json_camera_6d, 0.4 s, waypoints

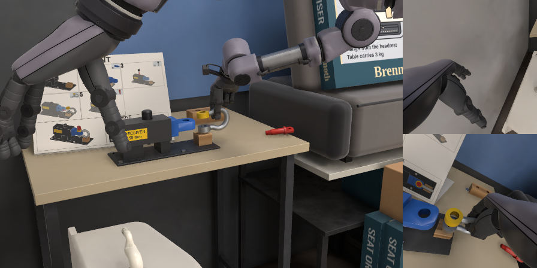R 44 -56 1333, -9 96 26, -18 -27 95, 0, tips 15 46 121, 21 54 124, 5 49 122, -12 43 55, -28 40 51. L -145 8 479, 2 96 29, 100 0 -9, 96, tips 15 12 123, 26 -105 124, 5 -106 125, -16 -106 122, -40 -102 103. Base. Camera 421, -2 -96 -29
{"right": {"position": [0.044, -0.056, 1.333], "rotation": [-0.980, -0.043, -0.196, -0.177, -0.270, 0.946], "gripper": 0.000, "thumb": [0.015, 0.046, 0.121], "index": [0.021, 0.054, 0.124], "middle": [0.005, 0.049, 0.122], "ring": [-0.012, 0.043, 0.055], "little": [-0.028, 0.040, 0.051]}, "left": {"position": [-0.145, 0.008, 0.479], "rotation": [0.088, -0.289, 0.953, 0.996, 0.003, -0.091], "gripper": 0.096, "thumb": [0.015, 0.012, 0.123], "index": [0.026, -0.105, 0.124], "middle": [0.005, -0.106, 0.125], "ring": [-0.016, -0.106, 0.122], "little": [-0.040, -0.102, 0.103]}, "base": [0.000, 0.000, 0.000]}

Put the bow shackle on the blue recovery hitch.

{"right": {"position": [0.040, -0.057, 1.330], "rotation": [-0.975, -0.052, -0.218, -0.195, -0.283, 0.939], "gripper": 0.000, "thumb": [0.021, 0.076, 0.103], "index": [0.020, 0.036, 0.115], "middle": [0.005, 0.036, 0.115], "ring": [-0.012, 0.043, 0.055], "little": [-0.027, 0.039, 0.051]}, "left": {"position": [-0.145, 0.008, 0.479], "rotation": [0.088, -0.290, 0.953, 0.996, 0.003, -0.091], "gripper": 0.096, "thumb": [0.015, 0.012, 0.123], "index": [0.026, -0.105, 0.124], "middle": [0.005, -0.106, 0.125], "ring": [-0.016, -0.106, 0.122], "little": [-0.040, -0.102, 0.103]}, "base": [0.000, 0.000, 0.000]}
